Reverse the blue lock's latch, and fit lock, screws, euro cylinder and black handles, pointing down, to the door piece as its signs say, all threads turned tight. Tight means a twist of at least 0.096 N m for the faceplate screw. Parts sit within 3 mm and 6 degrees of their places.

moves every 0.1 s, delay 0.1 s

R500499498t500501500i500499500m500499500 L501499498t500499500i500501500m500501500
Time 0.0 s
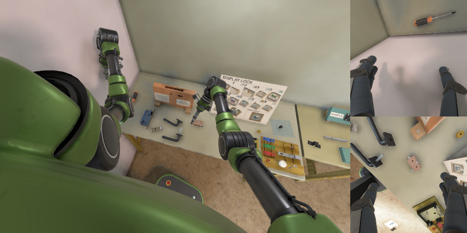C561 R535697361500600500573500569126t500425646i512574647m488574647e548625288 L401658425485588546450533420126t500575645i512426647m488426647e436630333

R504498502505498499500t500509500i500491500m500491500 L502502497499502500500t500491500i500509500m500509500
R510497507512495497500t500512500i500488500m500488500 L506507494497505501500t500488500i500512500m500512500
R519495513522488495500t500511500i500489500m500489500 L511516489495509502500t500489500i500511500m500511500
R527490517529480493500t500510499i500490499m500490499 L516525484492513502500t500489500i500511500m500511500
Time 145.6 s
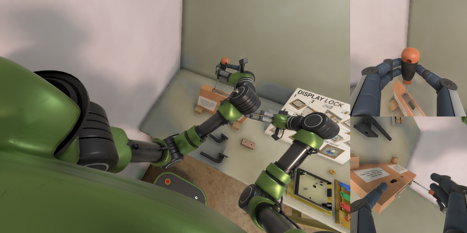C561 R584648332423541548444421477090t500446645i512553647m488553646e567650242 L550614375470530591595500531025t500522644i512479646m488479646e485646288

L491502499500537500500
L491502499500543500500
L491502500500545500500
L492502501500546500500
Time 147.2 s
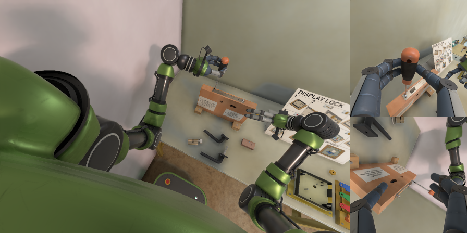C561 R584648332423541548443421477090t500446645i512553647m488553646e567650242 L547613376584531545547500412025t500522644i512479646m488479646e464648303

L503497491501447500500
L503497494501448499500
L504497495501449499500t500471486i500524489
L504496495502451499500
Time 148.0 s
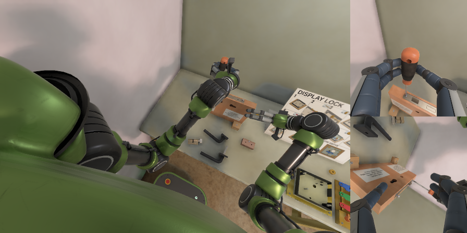C561 R584648332423541548444421477090t500446645i512553647m488553646e567650242 L549613375498531595600501501025t500522644i512479646m488479646e475650287

L505495497502464499500
L502496498501475499500
L500497498
hold
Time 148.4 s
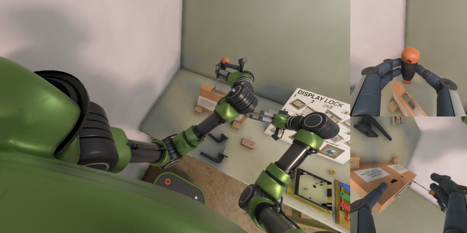C561 R584648332423541548444421477090t500446645i512553647m488553646e567650242 L549612374468530590594500533025t500522644i512479646m488479646e487646288

hold
hold
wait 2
L499503500
L498507500500502500500
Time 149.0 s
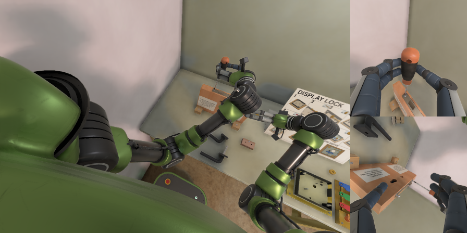C561 R584648332423541548444421477090t500446645i512553647m488553646e567650242 L550612374467530589594500535025t500522644i512479646m488479646e487645289

L496508499500514500500
L494505499500527500500
L491502499500538500500
L490502499500543500500
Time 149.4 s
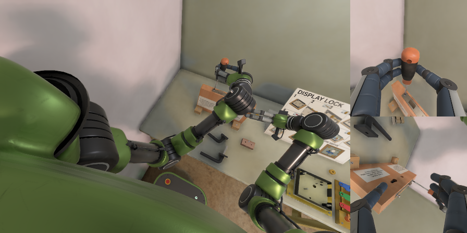C561 R584648332423541548444421477090t500446645i512553647m488553646e567650242 L549614375482530594598501519025t500522644i512480646m488479646e478649287

L490502500500546500500
L491502501500547500500
L492502502500547500500
L492502502500548499500
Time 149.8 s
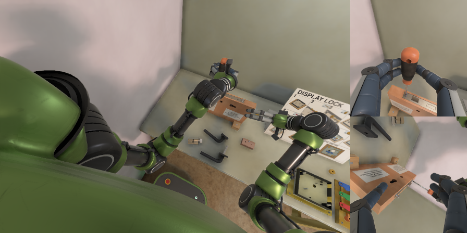C561 R584648332423541548444421477090t500446645i512553647m488553646e568650243 L548614375528530591595501470025t500522644i512479646m488479646e466653286

L493502503500552499500
L493502505500556499500
L493502506500557500500
L492501507500553499500
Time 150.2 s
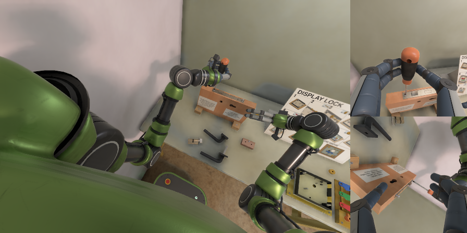C561 R584648333423541548444421477090t500446645i512553647m488553646e568650243 L548614376572530563566501424025t500522644i512479646m488479646e464650298

L493498505500540499500
L494493503
L498492498500499500500
L501493494500475501500
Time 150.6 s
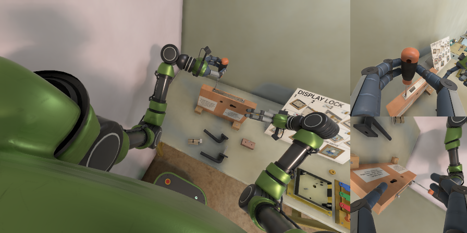C561 R584648332423541548444421477090t500446645i512553647m488553646e567650242 L547614376591530529531500405025t500522644i512479646m488479646e465645309

L503496490500458501500
L504497490501450500500
L504497491501447499500
L503497494501448499500
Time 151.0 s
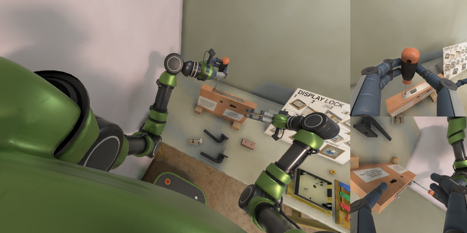C561 R584648332423541548443421477090t500446645i512553647m488553646e567650242 L548613376570532564567501426025t500522644i512479646m488479646e464651294

L503497495501450499500
L504496495502452499500
L506496495502452499500
L507496496502451499500
